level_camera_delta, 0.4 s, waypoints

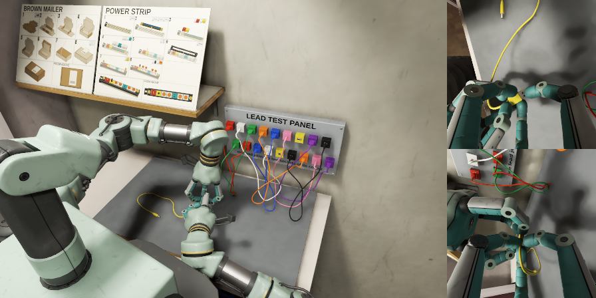R -105 681 705, -3 23 97, -34 91 -22, 7, tips 0 -10 132, 12 5 133, -11 6 133. L -105 688 726, -21 97 -8, 2 9 100, 16, tips 0 14 132, 15 -8 132, -15 -8 132. Base. Camera 799, -3 56 83, 100 6 0

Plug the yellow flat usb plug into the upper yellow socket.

R500499500501500500493t500507495i487493491m512494491 L500501500500500500510t500506500i505498500m496498500 B500499500
